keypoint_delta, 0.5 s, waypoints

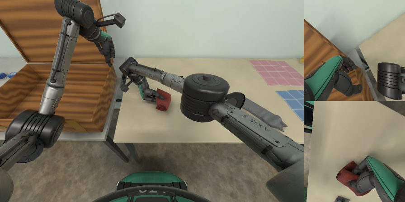R 42 451 353, 91 33 -25, -32 94 9, 8, tips 14 27 125, 21 49 125, 5 50 126, -13 47 121, -28 49 109. L -181 279 449, -1 100 0, 6 0 -100, 51, tips 15 -14 124, 21 -79 125, 4 -80 125, -12 -80 121, -27 -82 109. Base. Head 0 45. Camera 1284, 0 79 61, 100 0 0

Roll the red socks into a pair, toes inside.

R498503499499502503504489501t507551474i496474486m500485492r501496498l500501500 L500500500t500500500i500500500m500499500r500500500l500500500 B500500500
